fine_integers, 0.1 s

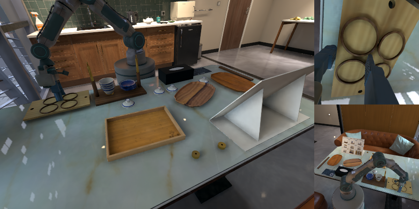R 109 -616 778, 25 -10 -96, 90 -35 27, 71. Base. Camera 988 -703 1187, -60 57 -56, 71 71 -3
10944,-61622,77828,23986,16481,2182,7112,0,0,0

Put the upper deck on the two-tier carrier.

10564,-61640,81881,23957,16470,2176,6142,-5,3,-3
